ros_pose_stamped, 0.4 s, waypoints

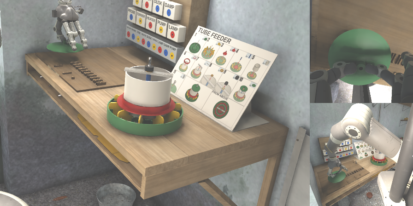R 305 537 937, 4 -3 -100, 74 -67 5, 18, tips 0 -23 157, 30 104 172, 0 18 159, -30 105 172. Camera 703 -1223 1433, 2 92 -40, 100 2 10
pose: {position: {x: 0.3046, y: 0.5366, z: 0.9372}, orientation: {x: 0.915, y: 0.404, z: 0.014, w: 0.022}}
gripper: {position: 0.0177}
thumb: {thumb_x: 0.0000, thumb_y: -0.0226, thumb_z: 0.1571}
index: {index_x: 0.0303, index_y: 0.1043, index_z: 0.1718}
middle: {middle_x: 0.0000, middle_y: 0.0184, middle_z: 0.1591}
ring: {ring_x: -0.0303, ring_y: 0.1049, ring_z: 0.1717}

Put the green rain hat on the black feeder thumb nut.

pose: {position: {x: 0.3758, y: 0.4456, z: 0.9861}, orientation: {x: 0.859, y: 0.511, z: 0.012, w: 0.023}}
gripper: {position: 0.0029}
thumb: {thumb_x: 0.0000, thumb_y: -0.0144, thumb_z: 0.1533}
index: {index_x: 0.0303, index_y: 0.1000, index_z: 0.1744}
middle: {middle_x: 0.0000, middle_y: 0.0055, middle_z: 0.1530}
ring: {ring_x: -0.0303, ring_y: 0.0974, ring_z: 0.1754}
